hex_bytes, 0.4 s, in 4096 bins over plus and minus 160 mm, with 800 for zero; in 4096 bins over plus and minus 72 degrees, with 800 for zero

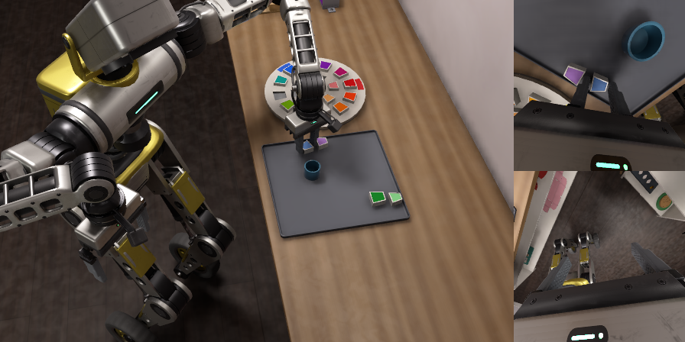R -262 880 531, 0 100 0, -52 0 -85, 110. L 102 1145 1005, 0 100 0, -84 0 -54, 34. Base. Camera 1172, -2 78 63, 100 3 0

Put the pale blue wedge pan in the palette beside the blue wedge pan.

8008008008008008000008027FE80F800800800C9D800800800
